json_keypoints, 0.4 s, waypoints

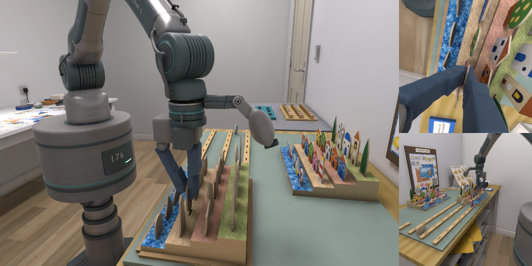R 601 -244 89, 0 0 -100, 96 27 0, 2. Base. Camera 822 -616 335, -45 85 -29, 89 46 -3
{"arm": {"points": [601.1, -243.7, 208.7, 590.3, -246.9, 88.7, 611.3, -241.0, 88.7]}, "base": [0.0, 0.0, 0.000]}

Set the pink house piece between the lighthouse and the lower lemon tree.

{"arm": {"points": [601.5, -242.9, 193.8, 591.4, -245.7, 73.8, 610.7, -240.3, 73.7]}, "base": [-0.1, 0.0, 0.000]}
